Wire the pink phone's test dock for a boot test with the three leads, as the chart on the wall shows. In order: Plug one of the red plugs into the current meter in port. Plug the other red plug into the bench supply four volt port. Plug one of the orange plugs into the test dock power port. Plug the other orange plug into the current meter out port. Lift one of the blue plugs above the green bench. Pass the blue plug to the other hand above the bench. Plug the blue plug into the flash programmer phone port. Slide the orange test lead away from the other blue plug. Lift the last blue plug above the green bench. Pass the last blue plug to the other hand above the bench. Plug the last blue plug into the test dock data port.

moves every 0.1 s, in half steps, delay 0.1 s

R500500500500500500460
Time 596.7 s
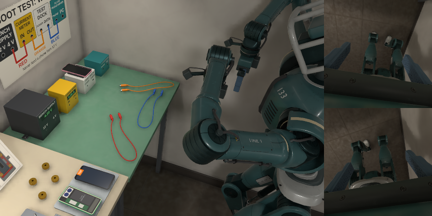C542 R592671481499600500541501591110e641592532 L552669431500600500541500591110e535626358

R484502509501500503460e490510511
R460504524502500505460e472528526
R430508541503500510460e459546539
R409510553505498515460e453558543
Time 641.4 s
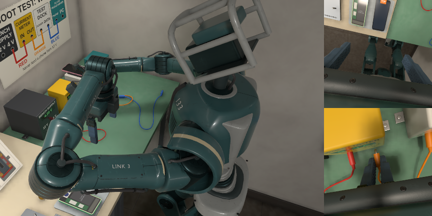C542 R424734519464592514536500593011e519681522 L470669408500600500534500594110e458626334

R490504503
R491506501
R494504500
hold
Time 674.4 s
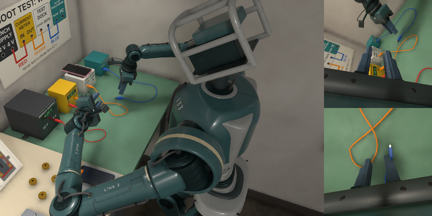C542 R469726527471596496481498598026e561672542 L454694474517521596528593475026e456682347

R502536526495506513500
R500526511499502508500
R501516503
hold
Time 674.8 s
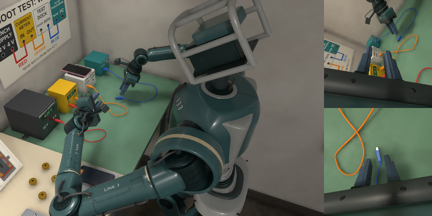C542 R469734536457590495488500599026e568672542 L454694474517521596528593475026e456682346

hold
hold
R499510497
R499520497
R498526499
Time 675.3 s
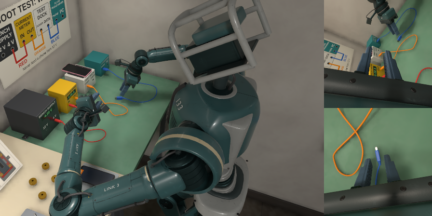C542 R469735536456590495488500599026e568673542 L454694474517521596528593475026e456682347

R498526499
R499524497
R500524500
R500518500
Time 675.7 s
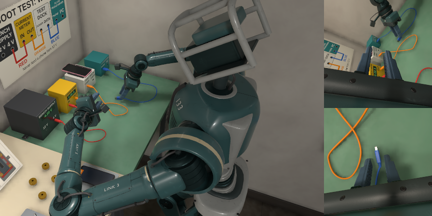C542 R469740536457590495488500599026e567675541 L454694474517521596528593475026e456682347

R500512500
R500506500
hold
hold
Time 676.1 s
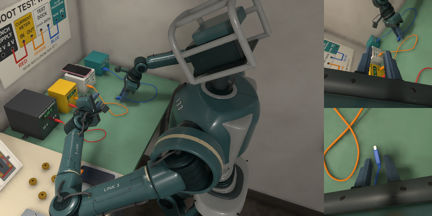C542 R469744536457590495488500599026e566676541 L454694474517521596528593475026e456682347

hold
R500500500498500499474
hold
hold
hold
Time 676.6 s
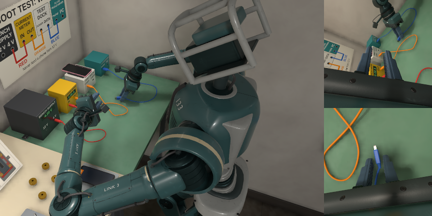C542 R469744536457590495489500599017e566676541 L454694474517521596528593475026e456682347

hold
hold
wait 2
R498478495504498501500 L499502502496498499500
R493454489508494503500 L501504504493496495500
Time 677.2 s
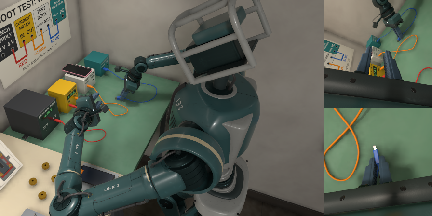C542 R469744536457590495488500599008e566676541 L454694474517521596528593475026e456682347

R484434473521484507500 L502506511488496492500
R475428455537474511500 L504512520485494488500
R467432442549466511500 L503520529481490487500
R462440434554464510500 L501526534479490486500
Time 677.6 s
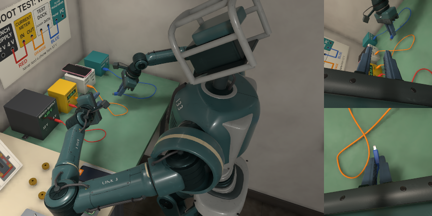C542 R466732530453588503478484596008e566673542 L454696477516528595534589469026e453674350

R461450431556464509500 L499528540479490486500
R464456432557464505500 L499534544481488487500
R469464443556468503500 L495536549482488490500
R473474455551474501500e438510483 L493538551482490490500
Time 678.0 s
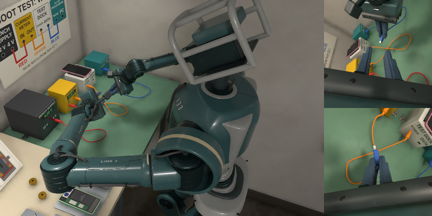C542 R458721516444579525456447572008e555677540 L455702485512540591545580460026e449660362

R483486471539482499500 L493538551486490491500
R491494484526488498500 L492536546491492495500
L492528535494496498500
R499500497 L495520521
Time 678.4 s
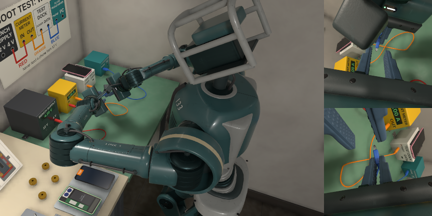C542 R455717509440570539447429546008e545679537 L453710496508548588553573456026e451657377

R500498500500500500500 L497510509
hold
R500500500
hold
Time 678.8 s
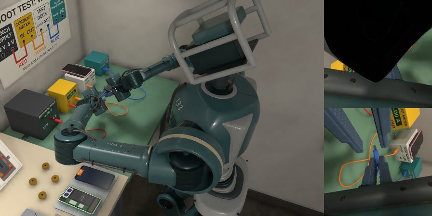C542 R455717508440569539447428545008e545679537 L453712499508549587553572455026e452660380

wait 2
L499506508
L496514518
L495522526
L492524529
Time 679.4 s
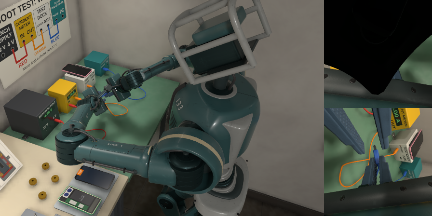C542 R454717508440569539447428545008e545679537 L452713500508549587553572455026e453662382

L493522527
L492518523
L495512515
L497508509
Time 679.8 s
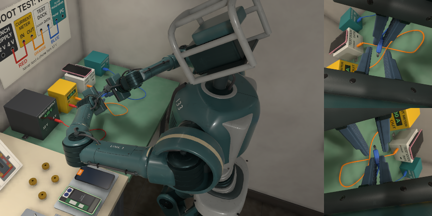C542 R454717508440569539447428545008e545679537 L451719506508549587553572455026e456670386

hold
hold
L500500500
hold
hold
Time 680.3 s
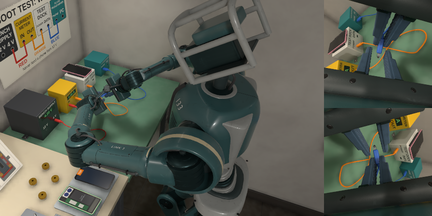C542 R454717508440569539447428545008e545679537 L450720507508549587553572455026e457672388

hold
L500500500500500500474
hold
hold
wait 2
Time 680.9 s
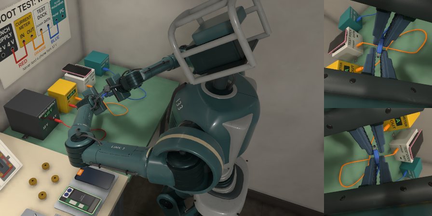C542 R454717508440569539447428545008e545679537 L450720507508549587553572455009e457672388

hold
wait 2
R500500500500500500518
hold
hold
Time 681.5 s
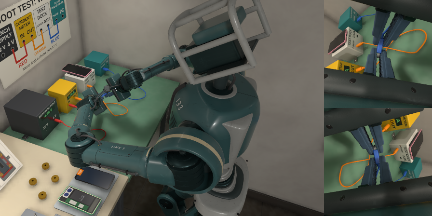C542 R454717508440569539447428545013e545679537 L450720507508549587553572455008e457672388

hold
hold
hold
R510484491500500500507
R519466483498500499500 L500500500502500501500
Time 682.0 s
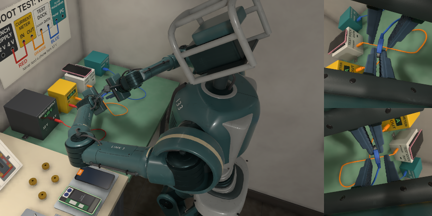C542 R454717508440569539447428545026e545679537 L450720507508549587553572455008e457672388

R518446485482502498500 L497496501507500505500
R512436491461504495500 L491492501511502512500
R497440501448506490500 L486488504521504524500
R486452510441508486500 L482484504530506536500
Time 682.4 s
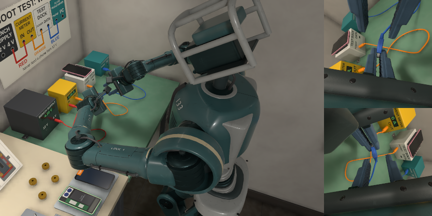C542 R458707506441575530447436555033e547675539 L450719508507545589550576458008e457674387

R477468517438510483500 L477480505534504542500
R474478519439512481500 L475478504534502543500
R474492519445512481500 L478482503532498543500
R476506515452510481500 L482486502527496537500
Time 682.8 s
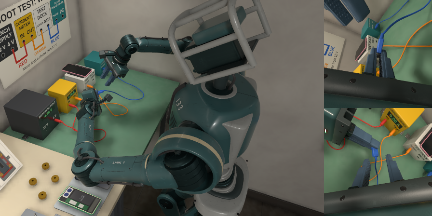C542 R454698509452588497446473580033e547671540 L445715509500525597524594476008e463690383

R480524510462508482500 L487492502522496529500
R483534505471506486500 L491494501514498522500
R489532500484504490500 L498498499506498513500
R494522498
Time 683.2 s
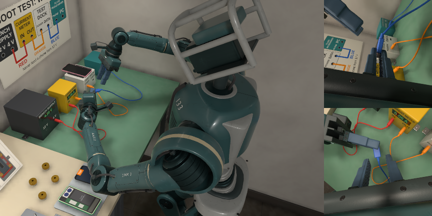C542 R449702511462589473450505586033e542673538 L442713509494509599503600491008e474704384

R499512497 L500500500502500501500
R500506500
hold
hold
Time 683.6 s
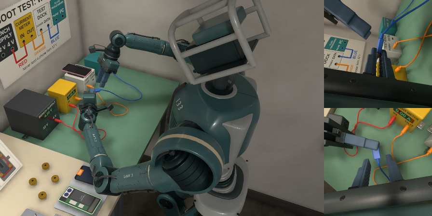C542 R448705511464589471450508586033e541675537 L442713509493507599501600493008e476705385

R499508496499500502500
R496516492
R494522492
R494522494
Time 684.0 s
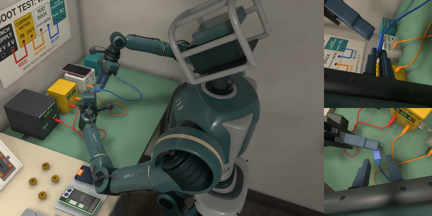C542 R448706510463588471450507586033e542675537 L442713509493507600501600493008e476705385

R498524495
R499522496
R499516496
R499512497
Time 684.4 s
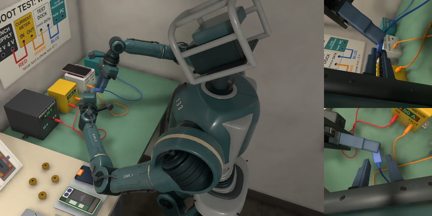C542 R447712509463588471450507587033e541677536 L442713509494507600501600493008e476705385

hold
hold
hold
R500500500500500500467
hold
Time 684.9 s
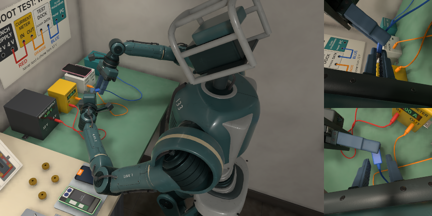C542 R447713509463588471450507587033e541678536 L442713509493507600501600493008e476705385

hold
hold
hold
hold
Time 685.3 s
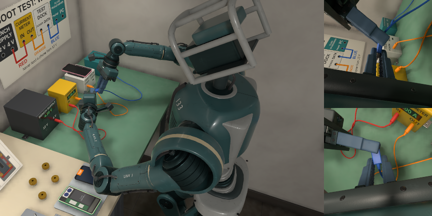C542 R447713509463588471450507587016e541678536 L442713509494508600501600493008e476705385

hold
hold
L500500500500500500518
hold
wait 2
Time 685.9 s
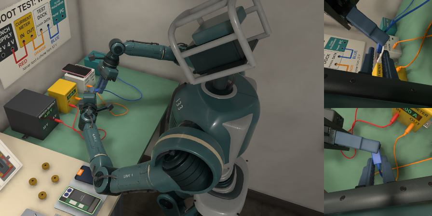C542 R447713509463588471450507587016e541678536 L442713509494508600501600493017e476705385

hold
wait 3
L503496478
R501500504500502500500 L506492453
R504504525503510499500 L509484431
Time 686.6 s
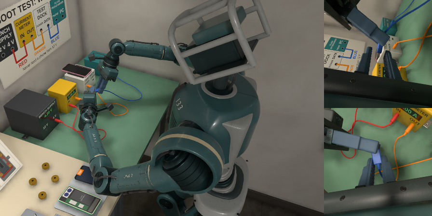C542 R447713509463588471450507587016e541678536 L443713507494507600501600493026e475705383

R509510552503522497500 L517474421
R513516583504536495500 L520472424
R515522603506546494500e527486514 L518472436
R515526613508550494500 L515472450
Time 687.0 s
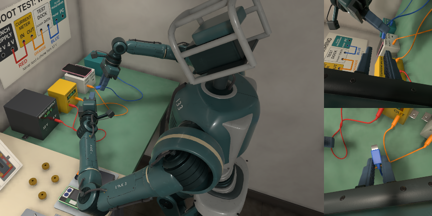C542 R449715519461590478464507593016e545677537 L445708492493507599501600493026e466700363

R513528615508550496500 L515474458
R509530613507550498500 L515476463
R507530613506550500500 L514478467
R502532603506544502500 L512482472
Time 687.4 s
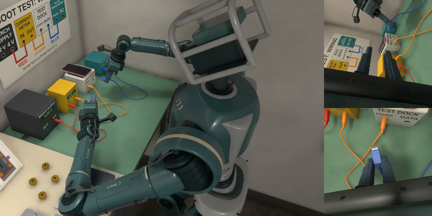C542 R451721540460591495496504600016e549676539 L448703483493507599501600493026e458688353

R496532590507538505500 L510484478
R489530573505530504500 L506488483
R485526554503522503500 L504492489
R482520534503512503500 L502496494e495484496
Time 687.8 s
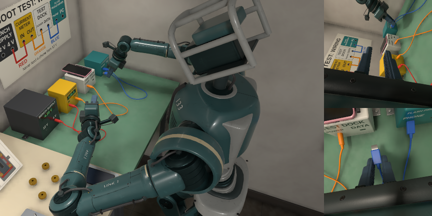C542 R451728563460591512529500596016e547678538 L450699477493507600501600493026e456681348

R484514516 Le496488499
R492508506 L501498498
R497504501500500500500
R500500500
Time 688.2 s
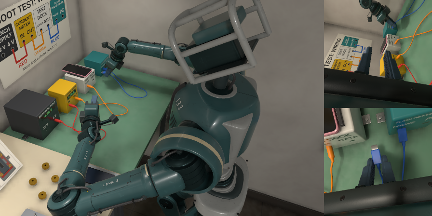C542 R448732568459590515534500594016e543679536 L450699476493507600501600493026e455679347

hold
hold
hold
R490504486
R481510470
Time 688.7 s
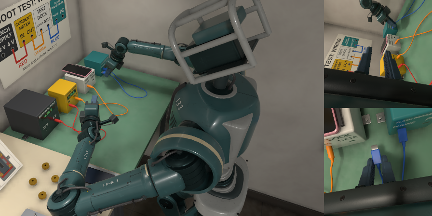C542 R448732568459590515535500594016e542679536 L450699476493507600501600493026e455679347

R474516459499500497500
R472518458
R473514469
R477512481
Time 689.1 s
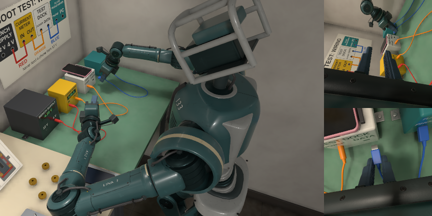C542 R442735559460591515535500594016e538681534 L450699476493507600501600493026e455679347

R484508492
R489506500
R489504502
R490504503
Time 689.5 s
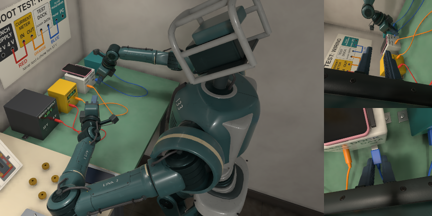C542 R439737558460591515535500594016e534682531 L450699476493507600501600493026e455679347

hold
R498500499
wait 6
R496500499
R494500500
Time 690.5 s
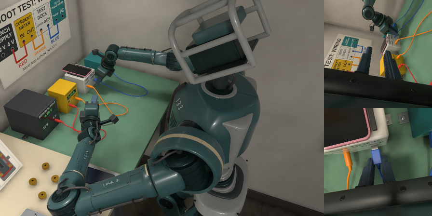C542 R438737558460591515535500594016e533682531 L450699476493507600501600493026e455679347

R493500502
R490500503
R489500502
R489500502 L499502502499500497500
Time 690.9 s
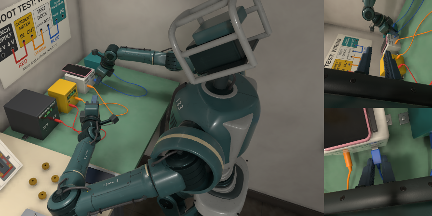C542 R438737558461591515535500594016e532682530 L451698476493507600501600493026e455679347

R486500504
R486500504 L499500502500500500500
R484500503
R483500505
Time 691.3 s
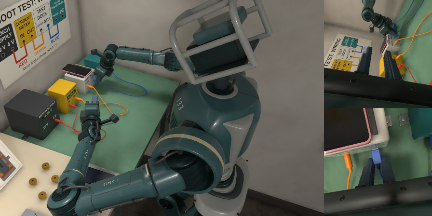C542 R437737559462591514535500594016e530681529 L451698476493507600501600493026e455678347

R483500505
L498502499
hold
hold
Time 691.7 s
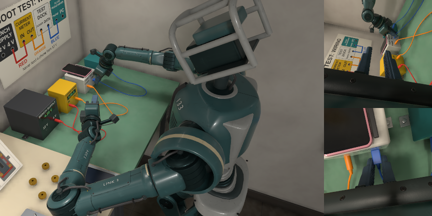C542 R436737559462591514535500594016e529681529 L451698476493507600501600493026e455679347

hold
R496500501501500503500
R503500499500500500500
R503500497
hold
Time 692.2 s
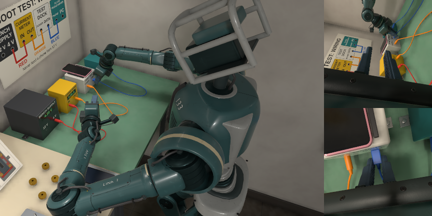C542 R436737559461591515535500594016e530681529 L451699476493507600501600493026e455679347

hold
R501500498500500500515
R498500499
hold
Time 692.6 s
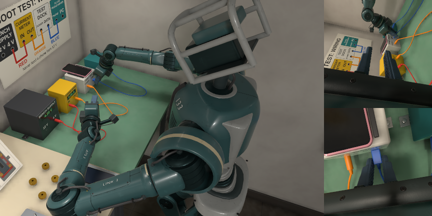C542 R436737559461591515535500594023e530681529 L450699476493507600501600493026e455679347

hold
hold
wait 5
R501500503
hold
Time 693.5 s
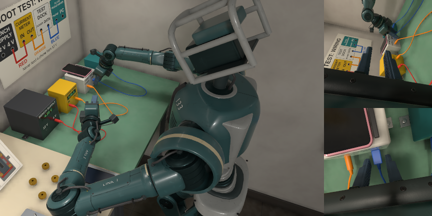C542 R436737559461591515535500594031e530681529 L451699476493507600501600493026e455679347

R500500500
hold
R503496499500500500510
R517476493e522488521
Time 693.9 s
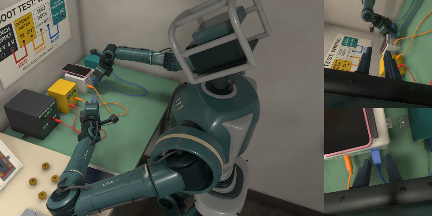C542 R436737559461591515535500594031e530681529 L451699476493507600501600493026e455679347

R534452488
R553430481
R568418475
R575412473
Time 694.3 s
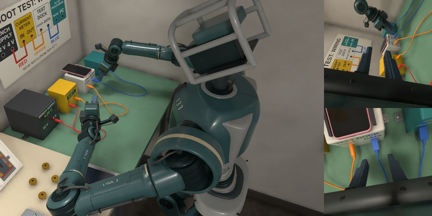C542 R443728557461591515535500594041e539678535 L451699476494507600501600493026e455679347

R576414471
R568430475
R555446481
R539462486
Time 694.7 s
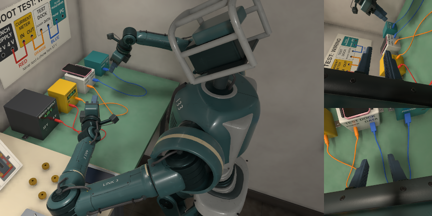C542 R460710551461591515535499594041e555671542 L451699476494507600501600493026e455679347

R525474490
R513488494
hold
hold
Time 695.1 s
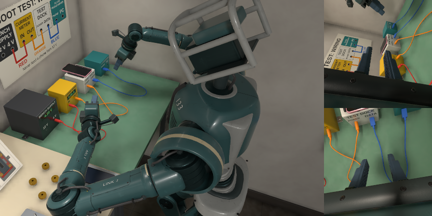C542 R464705549461591515534500594041e560668543 L451699476493507600501600493026e455679347

hold
hold
hold
hold
